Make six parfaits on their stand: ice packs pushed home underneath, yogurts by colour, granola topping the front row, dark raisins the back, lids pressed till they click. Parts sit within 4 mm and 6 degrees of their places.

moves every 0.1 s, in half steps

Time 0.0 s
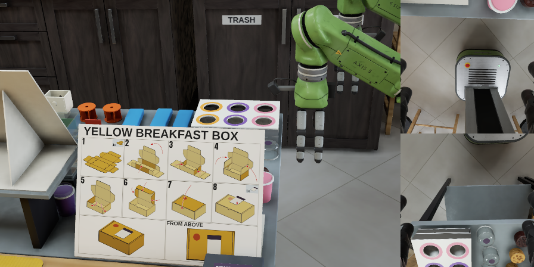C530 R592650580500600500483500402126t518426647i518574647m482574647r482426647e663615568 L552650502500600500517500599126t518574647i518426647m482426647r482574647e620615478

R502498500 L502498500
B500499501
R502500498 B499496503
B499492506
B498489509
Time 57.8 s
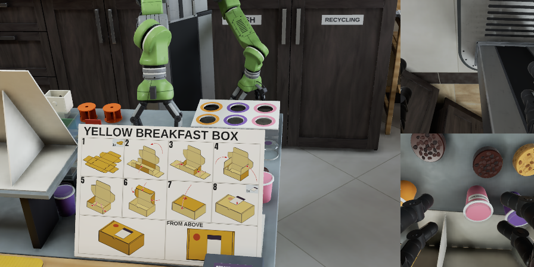C530 R463671552498596471600501495072t519456647i518544647m482543647r482457647e459630644 L537743732486597521417500445126t518574647i518426647m482426647r482574647e520635773

R403524469494520501500
R400526470494520501500
R400526474494520499500
R404524477494518499500
R421518482496516502500
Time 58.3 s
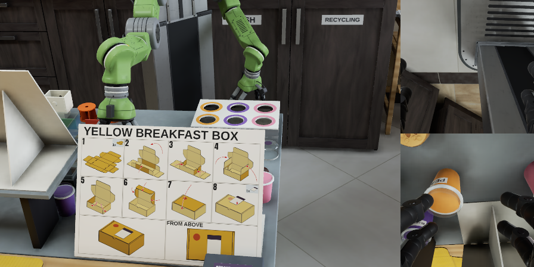C530 R434679542492595468597500475072t519456647i518544647m482543647r482457647e451630637 L537743732486597521417500445126t518574647i518426647m482426647r482574647e520635773

R443514489496512502500
R468506495
hold
hold
hold
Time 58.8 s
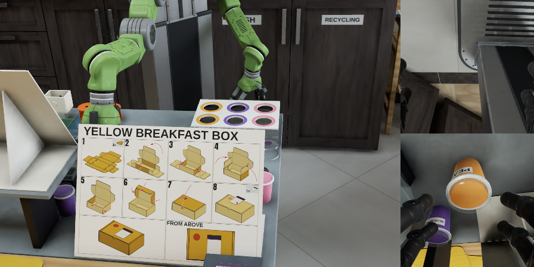C530 R426681540490594467595500470072t519456647i518544647m482543647r482457647e448630636 L537743732486597521417500445126t518574647i518426647m482426647r482574647e520635773

hold
hold
hold
R502496502
hold
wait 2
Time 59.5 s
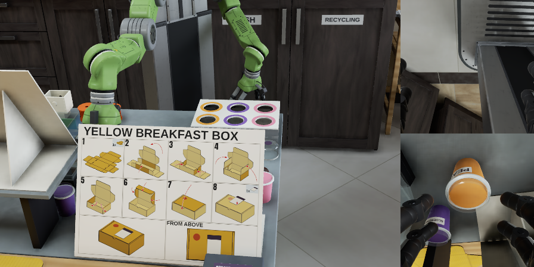C530 R427681540490594467596500470072t519456647i518544647m482543647r482457647e448630636 L537743732486597521416500445126t518574647i518426647m482426647r482574647e520635773

R504514504t500506500i500495500m500495500r500505500
R505532507t500511500i500489500m500489500r500511500
R503538506t500512500i500488500m500488500r500512500
R502532504t500512500i500488500m500488500r500512500
R502518502t500512500i500488500m500488500r500513500
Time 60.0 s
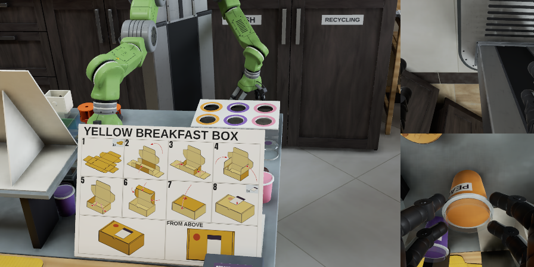C530 R427689541490594467596500470044t519471647i518531647m482530647r482470647e449632637 L537743732486597521416500445126t518574647i518426647m482426647r482574647e520635773

R502506502t500499500i500499500m500487500r500513500
Rt500502499i500497499m500494498r500505498
Rt500508498i500490497m500488496r500511496
Rt500514496i500482495m500482494r500518494
Rt500513496i500483495m500480494r500519494
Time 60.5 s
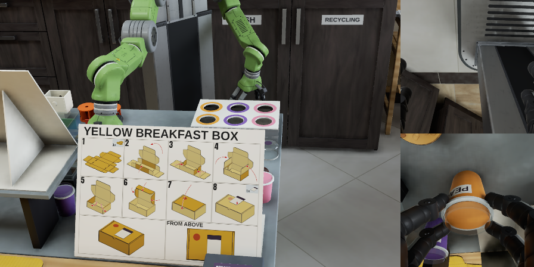C530 R427689541490594467596500470036t519474646i518526646m482528647r482472647e449632637 L537743732486597521416500445126t518574647i518426647m482426647r482574647e520635773

Rt500509497i500488496m500483495r500516495
Rt499506498i500491497m500487496r500513496
R504496504i500491498r500513497
R521480510m500486496
R543462514
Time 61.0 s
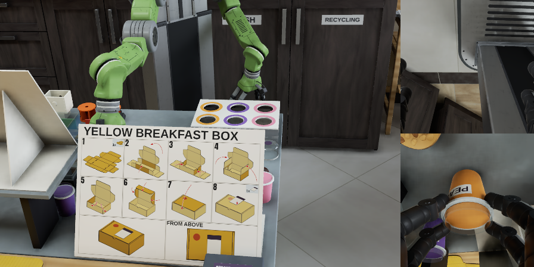C530 R429688542490594467595500470036t519474646i518526646m482528646r482472646e449632638 L537743732486597521416500445126t518574647i518426647m482426647r482574647e520635773

R568450523t500507498i500490498m500485496r500514496
R588446530t500509498i500488497m500483496r500516496
R597450537t500510497i500486496m500481494r500518494
R599458540t499511497m500480494r500519494
R600466542t499510497i500486496
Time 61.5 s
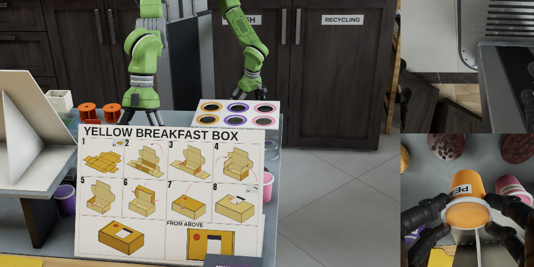C530 R454675552490594467595500470035t519475646i518526646m482528646r482473646e457634646 L537743732486597521416500445126t518574647i518426647m482426647r482574647e520635773

R600472544m500481495r500518495
R602478548
R600480550
R597484555e521496528
R597486559e517496530
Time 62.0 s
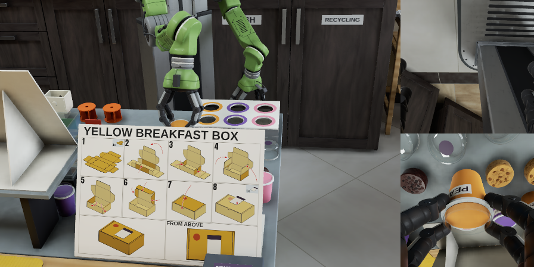C530 R478670564490594467595500470035t519475646i518526646m482528647r482473646e464634655 L537743732486597521416500445126t518574647i518426647m482426647r482574647e520635773

R592488565e515498530
R588492571e511502531
R581494576e507500535 Le500502500
R574496583
R562498592
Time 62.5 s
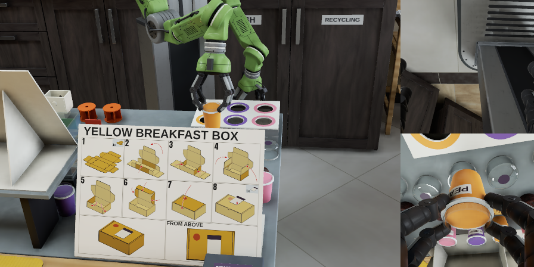C530 R502668587490594467595500470035t519475646i518526646m482528647r482473646e466635665 L537743732486597521416500445126t518574647i518426647m482426647r482574647e520634773

R549498599
R530500607
R512502610
R490502610
R474504604
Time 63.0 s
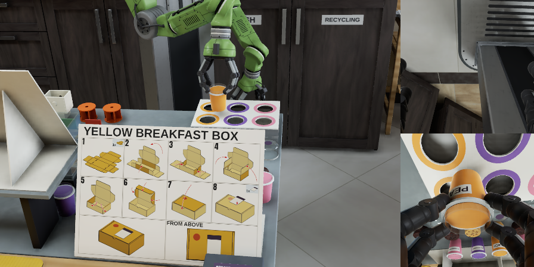C530 R505668616490594466596499470035t519475646i518526646m482528647r482473646e455635679 L537743732486597521416500445126t518574647i518426647m482426647r482574647e520634773

R468504583
R472502558
R483500531
hold
hold
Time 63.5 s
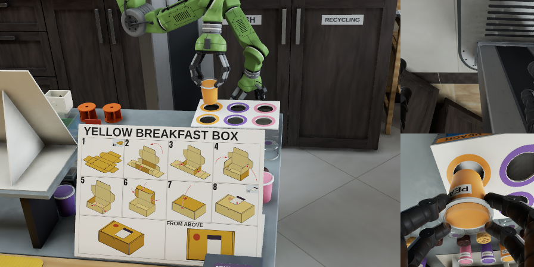C530 R500669627490594467596499470035t519475646i518526646m482528647r482473646e444634686 L537743732486597521417500445126t518574647i518426647m482426647r482574647e520634773

hold
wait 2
R500500500
R500502500
hold
hold
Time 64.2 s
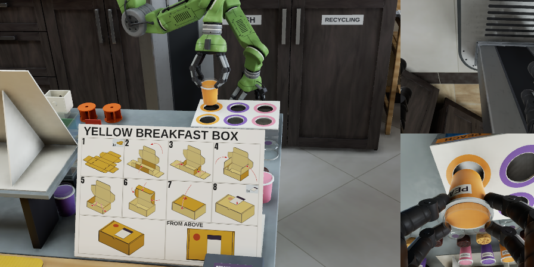C530 R500669626490594467595500470035t519475646i518526646m482528647r482473646e445635686 L537743732486597521416500445126t518574647i518426647m482426647r482574647e520634773

hold
R502506502492502501500
R506516505486502503500
R506534505
R502548502
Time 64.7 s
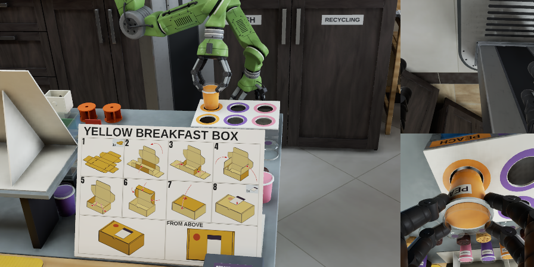C530 R501675627488592461595499469035t519475646i518526646m482528647r482473646e442636686 L537743732486597521416500445126t518574647i518426647m482426647r482574647e520634773

R500544500i501487497m501481494r501518495
R498530500
R500514500
hold
R500500500
hold
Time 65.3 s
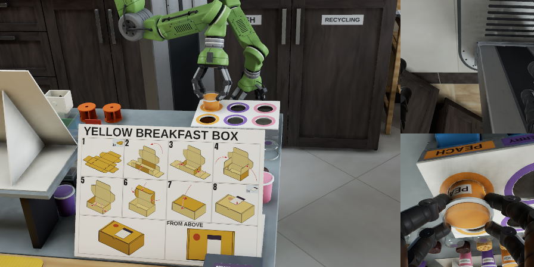C530 R501681627489592461595499470036t519475646i518526646m482528647r482472646e441638686 L537743732486597521416500445126t518574647i518426647m482426647r482574647e520634773

Rt500507498i501490498m501485496r501514497
R500502500t500503499i500496499m500495499r500505499
Rt500499500i500501500m500501500r500499500
Rt500499500i500501500m500501500r500499500
Rt500498500i500502500m500502500r500498500
Rt500498500i500502500m500502500r500498500
Rt500494500i500506500m500506500r500494500
Rt499488501i500512501m500512500r500488500
Rt499486501i500514501m500515500r500485500
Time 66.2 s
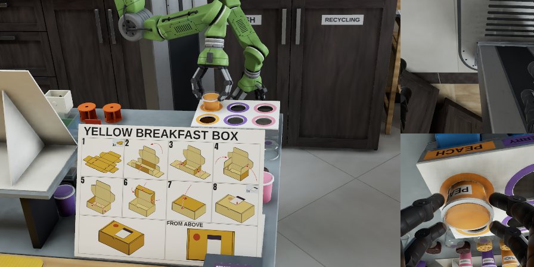C530 R501681627489592462595499470047t519468646i518531646m482534647r482467646e441638686 L537743732486597521416500445126t518574647i518426647m482426647r482574647e520634773

Ri500510500m500509500r500491500
Rm500503500
R500490500
R500466500
R500452496500498500500
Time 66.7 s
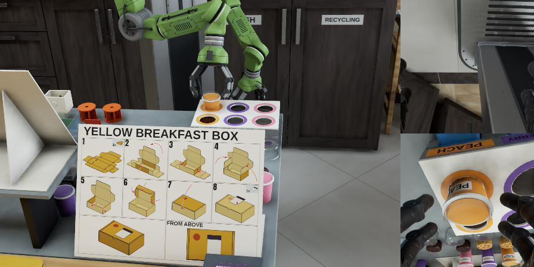C530 R501678627489592461595499470071t518456647i518544646m482544647r482456647e442638686 L537743732486597521416500445126t518574647i518426647m482426647r482574647e520634773

R501458486
R503472466500496500500
R506484434500490500500e539496488 Le500502500
R507492408502486502500
R504496394502486500500
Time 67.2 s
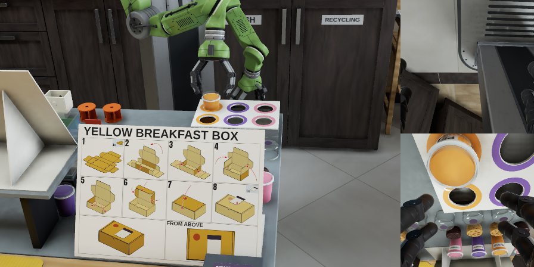C530 R502671614491592462597499476071t518456647i518544646m482544647r482456647e450637683 L537743732486597521416500445126t518574647i518426647m482426647r482574647e520634773

R499498387500484500500
R491500387500484500500
R482500390500484500500
R474502391500482500500
R468504392500482500500
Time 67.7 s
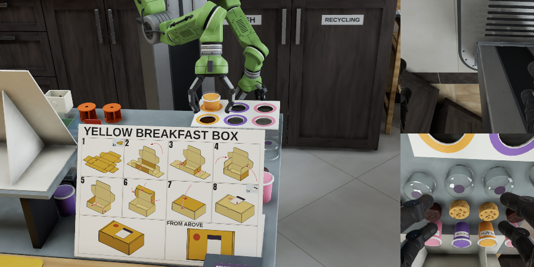C530 R501671587496593463599500490071t518456647i518544646m482544647r482456647e463637669 L537743732486597521416500445126t518574647i518426647m482426647r482574647e520634773

R460506396500484500500
R451508401500484500500
R445510404500484500500
R438512408500484500500
R432514411500484498500
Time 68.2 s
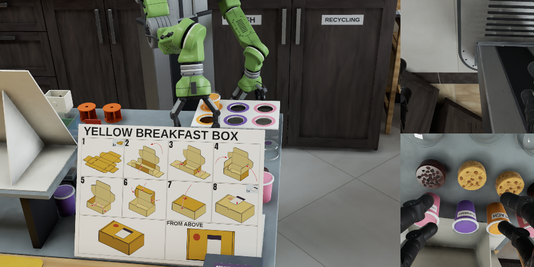C530 R487674556502593465600500507071t518456647i518544646m482544647r482456647e465634650 L537743732486597521417500445126t518574647i518426647m482426647r482574647e520634773

R428516417500484500500
R423520424500484500500
R426522433500486500500
R440522450500490500500
R459518468500492500500
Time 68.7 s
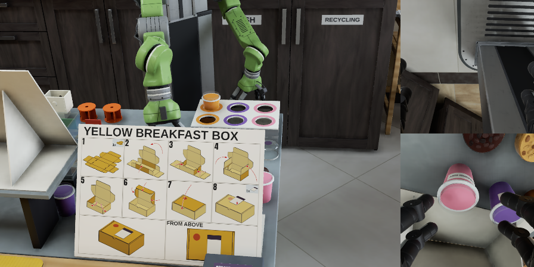C530 R469680536507594467598499520071t518456647i518544646m482544647r482456647e460629633 L537743732486597521417500445126t518574647i518426647m482426647r482574647e520634773

R481508488
R496500500
hold
hold
hold
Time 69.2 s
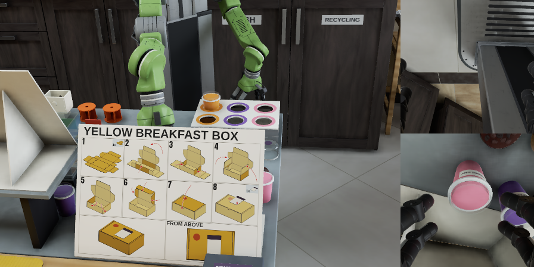C530 R466681534508594467598499522071t518456647i518544646m482544647r482456647e459628632 L537743732486597521416500445126t518574647i518426647m482426647r482574647e520634773

hold
R502498502
hold
hold
R504514504t500501500i500498500m500499500r500502500
R506532505t500507500i500493500m500493500r500507500
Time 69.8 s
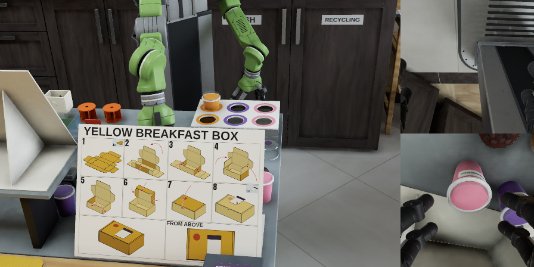C530 R467681534508594467598499522071t518456647i518544646m482544647r482456647e459628632 L537743732486597521416500445126t518574647i518426647m482426647r482574647e520634773

R506538503t500512500i500488500m500488500r500512500
R504530500t500512500i500488500m500488500r500512500
R502518502t500512500i500488500m500488500r500512500
R500504502t500513500i500488500m500488500r500512500
Rt500509500i500488500m500495500r500508500
